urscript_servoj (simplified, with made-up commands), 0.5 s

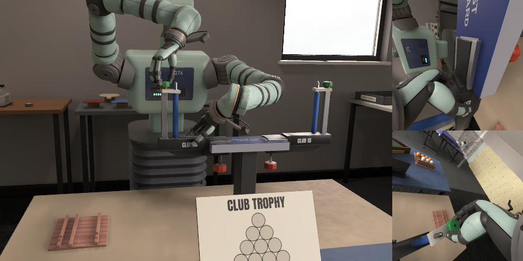R joints 142 37 -108 90 144 -116 162, 503 -64 399, 0 0 -100, 58 -82 0, 22, tips 12 21 104, 18 57 105, 3 56 105. L joints 83 36 -63 66 -85 114 -5, 495 19 221, 0 -67 -75, 100 -1 0, 34, tips 13 -12 105, 18 -58 105, 4 -59 105. Torso joints 218. Base. Camera 1562 -181 498, -96 19 -22, 19 98 2
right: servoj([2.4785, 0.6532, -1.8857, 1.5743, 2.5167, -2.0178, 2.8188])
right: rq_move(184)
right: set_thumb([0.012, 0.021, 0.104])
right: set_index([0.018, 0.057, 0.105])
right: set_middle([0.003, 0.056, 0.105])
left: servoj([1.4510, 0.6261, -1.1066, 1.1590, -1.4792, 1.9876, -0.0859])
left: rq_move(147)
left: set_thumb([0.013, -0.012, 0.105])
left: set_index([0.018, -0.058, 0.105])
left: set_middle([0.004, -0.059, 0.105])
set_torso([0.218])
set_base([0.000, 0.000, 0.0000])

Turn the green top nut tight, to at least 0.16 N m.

right: servoj([2.4148, 0.7439, -1.7720, 1.6854, 2.3439, -1.9613, 2.6547])
right: rq_move(157)
right: set_thumb([0.012, 0.016, 0.105])
right: set_index([0.018, 0.062, 0.106])
right: set_middle([0.003, 0.061, 0.105])
left: servoj([1.4499, 0.6318, -1.1056, 1.1638, -1.4787, 1.9890, -0.0844])
left: rq_move(194)
left: set_thumb([0.017, -0.047, 0.094])
left: set_index([0.017, -0.036, 0.096])
left: set_middle([0.004, -0.047, 0.101])
set_base([0.000, 0.000, 0.0004])
